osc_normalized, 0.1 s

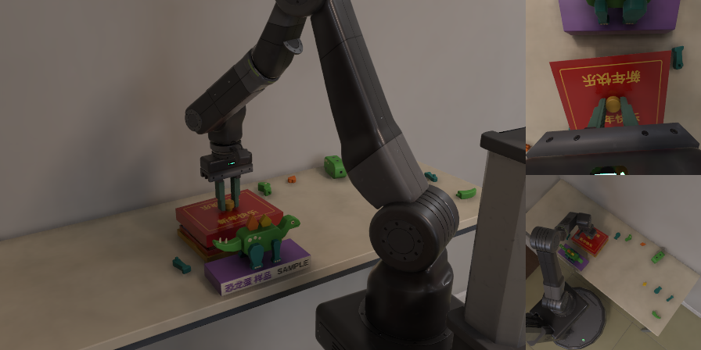R 493 169 938, 1 0 -100, -13 99 0, 25. Base. Camera -535 548 1457, 84 -38 -38, -42 -91 -2

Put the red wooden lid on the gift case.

[-0.001, 0.000, -0.031, 0.000, 0.000, 0.000, 0.73, 0.000, 0.000, 0.000]
